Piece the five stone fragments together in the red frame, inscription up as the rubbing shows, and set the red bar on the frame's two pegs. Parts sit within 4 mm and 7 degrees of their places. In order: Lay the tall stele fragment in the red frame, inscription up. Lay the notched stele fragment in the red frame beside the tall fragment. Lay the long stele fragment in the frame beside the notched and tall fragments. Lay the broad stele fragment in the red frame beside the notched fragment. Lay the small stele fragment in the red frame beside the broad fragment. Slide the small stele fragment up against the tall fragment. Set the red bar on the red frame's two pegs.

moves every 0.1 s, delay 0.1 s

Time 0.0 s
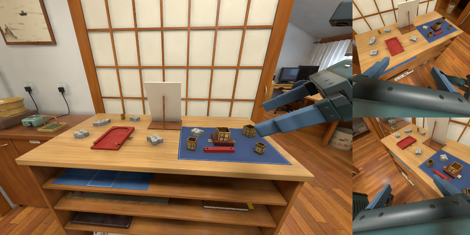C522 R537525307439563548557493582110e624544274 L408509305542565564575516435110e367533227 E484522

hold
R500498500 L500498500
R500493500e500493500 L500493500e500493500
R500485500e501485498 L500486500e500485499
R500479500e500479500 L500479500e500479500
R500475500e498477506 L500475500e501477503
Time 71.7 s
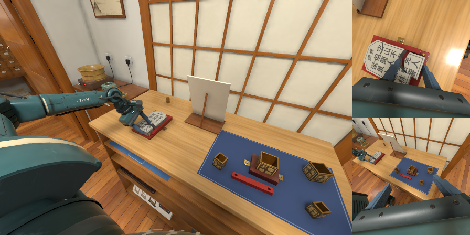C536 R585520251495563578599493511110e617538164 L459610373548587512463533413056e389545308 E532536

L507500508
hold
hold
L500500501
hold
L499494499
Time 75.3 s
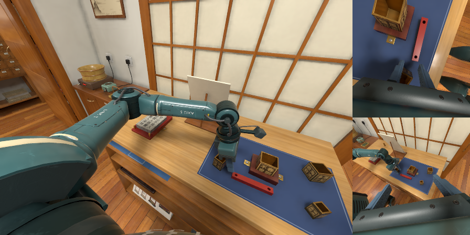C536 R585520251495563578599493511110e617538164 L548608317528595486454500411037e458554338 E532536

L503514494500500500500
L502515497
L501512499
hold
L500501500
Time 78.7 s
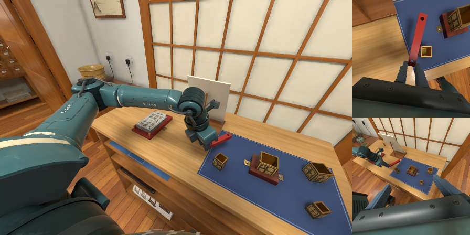C536 R585520251495563578599493511110e617538164 L523596330530594516550499414019e433546337 E532536

L489506512500481501500
L488506512500480501500
L488506512499480501500
L487506512499481501500
L487505511500481501500
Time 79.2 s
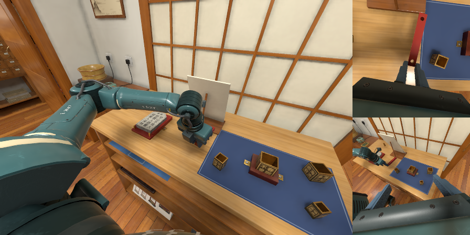C536 R585520251495563578599493511110e617538164 L517599337520595524578500437019e432547337 E532536

L486504510500480500500
L486504510500480500500
L485504510499481500500
L485503509499481500500
L485503508500480501500
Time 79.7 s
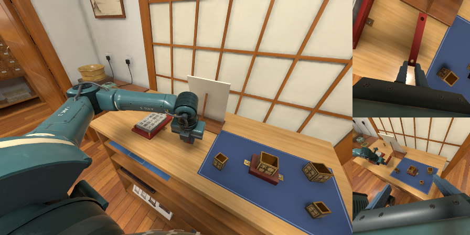C536 R585520251495563578599493511110e617538164 L509601342510595529595499469019e429549336 E532536

L485502508500480501500
L485502508500481500500
L484501508500481500500
L483501507500481500500
L483501506500480500500
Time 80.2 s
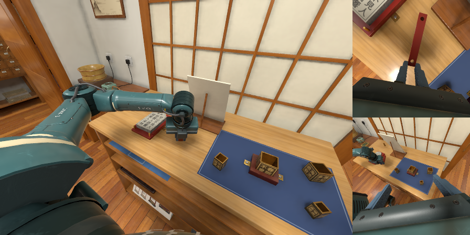C536 R585520251495563578599493511110e617538164 L501602347499595530600500505019e427550335 E532536

L483501506500480500500
L482501506500481500500e494496498
Re500500500 L482500506500481500500
L482500506500481500500
L481500506500480500500
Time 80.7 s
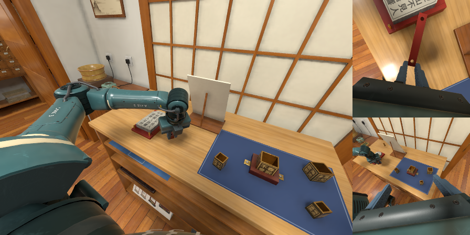C536 R585520251495563578599493511110e617538165 L491603350488596527592500540019e423549333 E532536

L481501505500480500500
L481499505500481500500
L479499506500481501500
L477498505500481501500
L474498504500481501500
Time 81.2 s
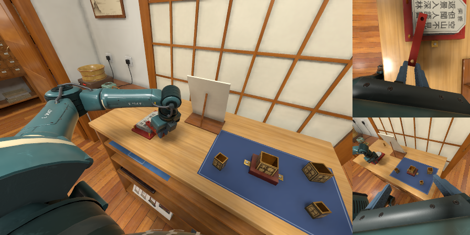C536 R585520251495563578599493511110e617538164 L480603353479595521571500570019e418549331 E532536

L469499505501483500500
L466501506501487501500
L469506507500492501500
L476509508500496501500
L486507505
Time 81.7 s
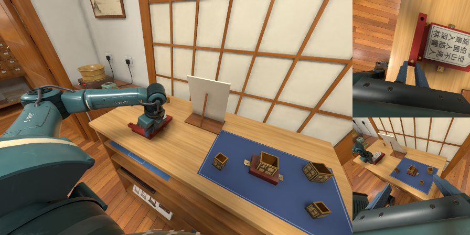C536 R585520251495563578599493511110e617538164 L464604356474595516552500585019e408548326 E532536

hold
L500500500
hold
hold
L502499500
L504499500501500500500
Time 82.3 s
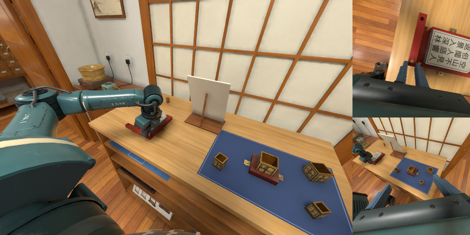C536 R585520251495563578599493511110e617538164 L462605357473595516552500586019e406548324 E532536

L506500504
L507501508
L507502511
L507503511
L506503509
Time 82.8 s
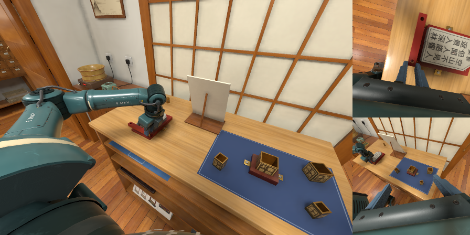C536 R585520251495563578599493511110e617538164 L465605360473595517552500586019e409549326 E532536

L503502506
L501503502
L501503500
L501504500
L500504500
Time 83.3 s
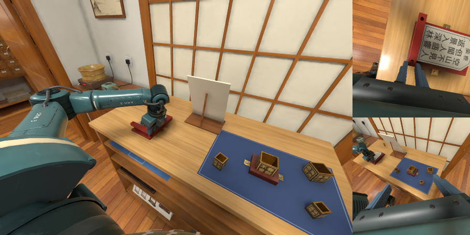C536 R585520251495563578599493511110e617538164 L466607362473595517552499586019e411549327 E532536

L500505500
L500508500
L500509500
L500509500
L501508500
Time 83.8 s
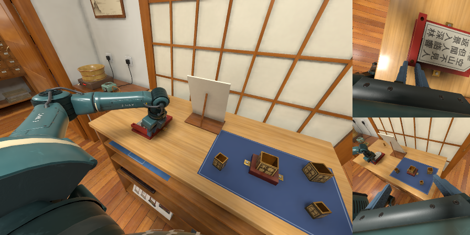C536 R585520251495563578599493511110e617538164 L466610362473595517552500586019e411550327 E532536

L501506500
L501503500
hold
hold
L501502500500500499510
L501502500500500499508
